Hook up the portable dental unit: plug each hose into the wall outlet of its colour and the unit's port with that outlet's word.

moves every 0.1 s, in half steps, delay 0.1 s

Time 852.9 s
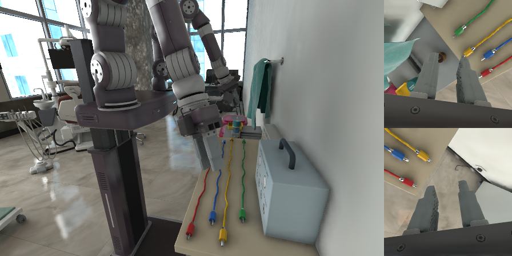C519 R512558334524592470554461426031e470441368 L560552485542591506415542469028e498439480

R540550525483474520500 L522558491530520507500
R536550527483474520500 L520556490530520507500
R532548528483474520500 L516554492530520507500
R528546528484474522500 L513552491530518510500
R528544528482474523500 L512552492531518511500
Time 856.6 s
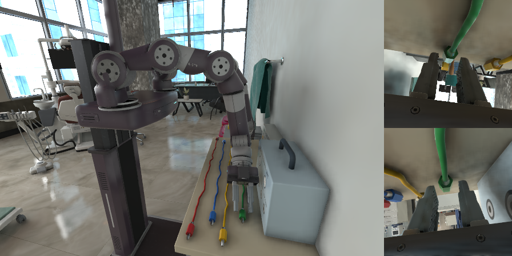C519 R535606351488565425599500484031e520502392 L575605486522564573404500528028e539503450

hold
hold
L498500501
R498500501499500498469 L499502503500500500472
hold
hold
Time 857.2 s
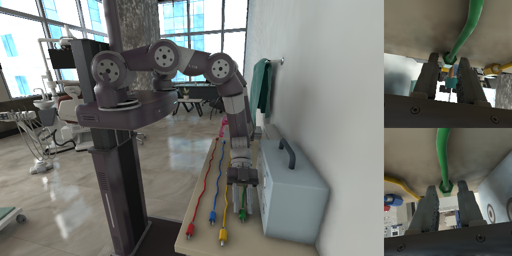C519 R535607351488565425599500484019e520503392 L575606486522564573404500529024e539504451

hold
R497496499 L498494501
R496480500 L498480501
R497460499500496500500 L498462501499502498500
R498432501500488500500 L498436501500510500500
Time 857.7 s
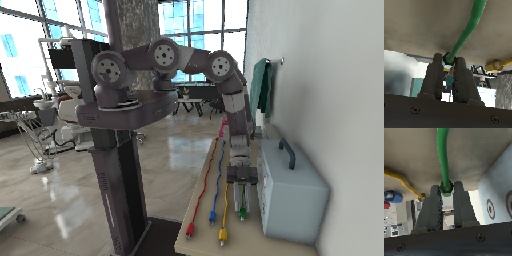C519 R535605351489565425599499485019e520501392 L576604486522565573404500529018e539503451

R500412500500480500500 L501416497500520500500
R500408500500472500500 L501410493500526500500
R501418502498466501500 L502416486502532499500
R502440504498462501500 L501436470502536499500
R504462507498462501500 L501460457502536499500
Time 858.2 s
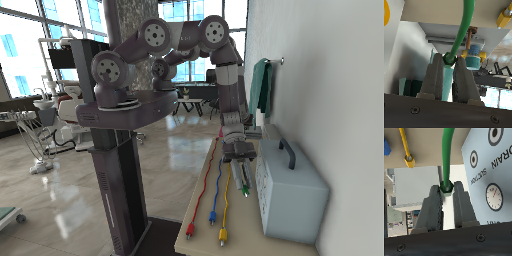C519 R536583352508565425599499510019e515479393 L576583483539565565414501551018e535481451

R503482510498462501500 L499478445500536500500
R504492512500462500500 L498490438500536500500
R504496512500462500500 L495494437500536500500
R502498513500462500500 L495494437500538500500
R501498515499462498500 L495496437500538500500
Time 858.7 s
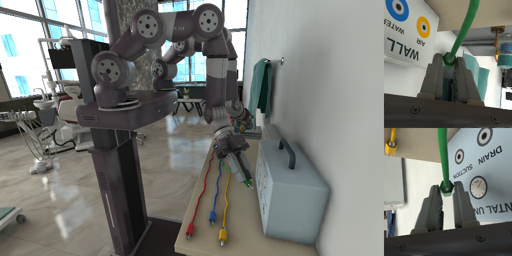C519 R538580355534565432589500545019e511473393 L576579467559564549436501577018e528474446

R503500514499462498500 L497498437500538500500
R503502514500462500500 L495500437498536501500
R500504513500460500500 L495498437498536501500
R501506515500460500500 L493500438500538500500
R501508515500462500500 L493500438499538498500
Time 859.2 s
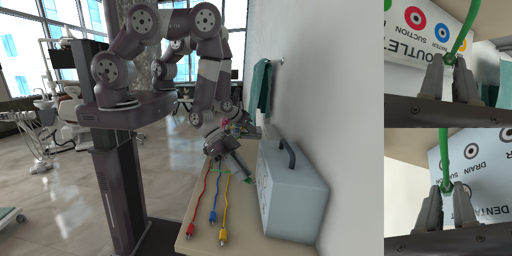C519 R539581359556565449567500574019e509473389 L575579450572565526466500594018e524473440

R501508515500462500500 L493500438499538498500
R501506515500464500500 L492502441500538500500
R500504513502472499500 L494512445498536501500
R498502510502480499500 L497526450498536501500
L501548462500538500500
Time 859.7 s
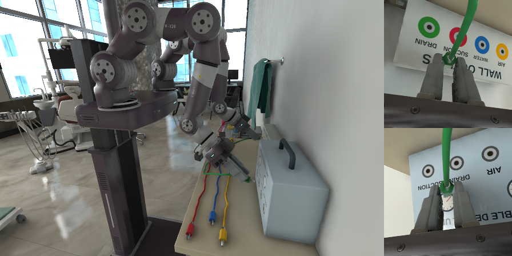C519 R539583362569565468542499591019e508476380 L573581434576564500500500600018e521474438

L502564474500536500500
L503562487498526501500
L503544496498516501500
L500522500500508500500
L498506501
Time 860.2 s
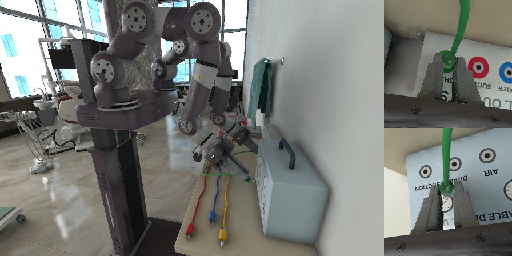C519 R539583363570565470540499592019e508476378 L574595428574565481524501597018e527488440

hold
hold
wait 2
R500500500 L499500503
hold
L499498503
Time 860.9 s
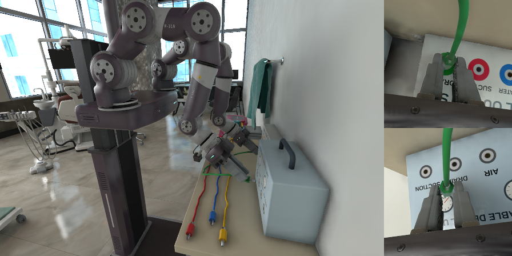C519 R539583363570565470540499592019e508476378 L574595428574565481525500597018e527489441

R499498503
hold
hold
R498504501500494500500 L505500497500502500500
R501514502500490500500 L513502495500504500500
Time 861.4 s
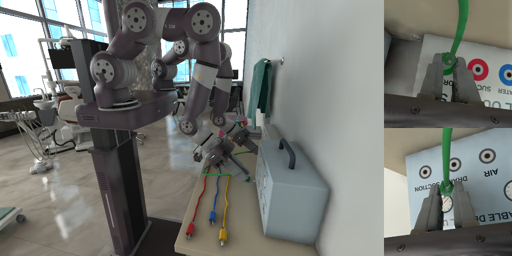C519 R539583363570565471539499592019e508476378 L575595429574565481525500597018e528489441

R504528503500482500500 L519502493
R505536502500476500500 L520498494
R505540502500472500500 L521496494499500498500
R504540503500472500500 L520494494500500496500
R504532503500480500500 L523492493
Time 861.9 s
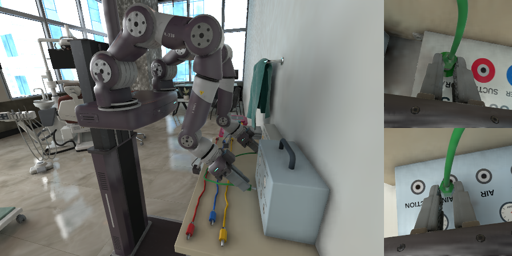C519 R541592363574565485520500598019e509485369 L579596427573565480526500597018e529490442

R504520503500488500500 L526492494497500495500
R501508502 L528492493
L533490490498500492500
L537488490497500490500
L539488489
